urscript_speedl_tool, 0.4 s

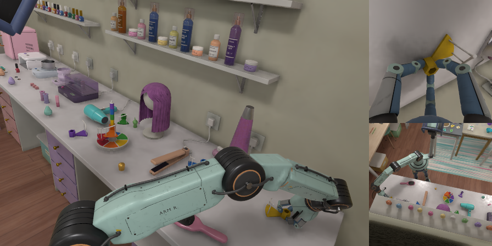R 473 666 636, -10 87 48, -16 -49 86, 27, tips 0 -21 146, 18 10 146, -19 11 146. Base. Camera 693, 6 46 89, 99 -12 0

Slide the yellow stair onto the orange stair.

speedl(in_tool([0.001, 0.011, -0.019, -0.06, -0.01, -0.01]), a=5)
rq_move(234)
set_thumb([0.000, 0.000, 0.000])
set_index([0.000, 0.000, 0.000])
set_middle([0.000, 0.000, 0.000])
set_base([0.000, 0.000, 0.000])
